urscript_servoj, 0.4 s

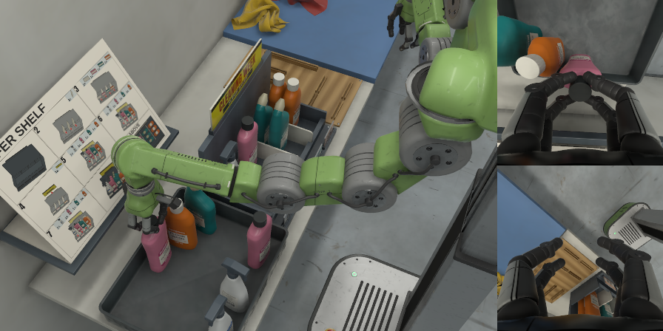R joints 64 -28 82 55 127 139 -71, 250 -537 212, 0 0 -100, -70 71 0, 50, tips 19 -33 146, 18 33 147, -18 33 147, -18 -33 146. L joints 16 29 30 42 136 125 34, 612 347 186, 0 0 -100, -7 100 0, 8, tips 19 11 145, 18 -13 145, -18 -10 145, -18 10 145. Torso joints 835. Base. Camera 105 874 1311, 26 -55 -79, -90 -43 0
servoj([1.1106, -0.4906, 1.4272, 0.9529, 2.2158, 2.4188, -1.2431]) # right
rq_move(154) # right
set_thumb([0.019, -0.033, 0.146]) # right
set_index([0.018, 0.033, 0.147]) # right
set_middle([-0.018, 0.033, 0.147]) # right
set_ring([-0.018, -0.033, 0.146]) # right
servoj([0.2756, 0.4979, 0.5308, 0.7299, 2.3732, 2.1869, 0.5927]) # left
rq_move(239) # left
set_thumb([0.019, 0.011, 0.145]) # left
set_index([0.018, -0.013, 0.145]) # left
set_middle([-0.018, -0.010, 0.145]) # left
set_ring([-0.018, 0.010, 0.145]) # left
set_torso([0.835])
set_base([0.000, 0.000, 0.0000])

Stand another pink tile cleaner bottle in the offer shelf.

servoj([1.1135, -0.4918, 1.4274, 0.9538, 2.2174, 2.4181, -1.2450]) # right
set_middle([-0.018, 0.033, 0.146]) # right
servoj([0.2815, 0.3956, 0.7135, 0.7586, 2.2475, 2.3763, 0.4533]) # left
rq_move(255) # left
set_thumb([0.018, 0.000, 0.141]) # left
set_index([0.018, 0.005, 0.137]) # left
set_middle([-0.018, 0.004, 0.138]) # left
set_ring([-0.018, -0.007, 0.138]) # left
set_base([0.000, 0.000, 0.0002])
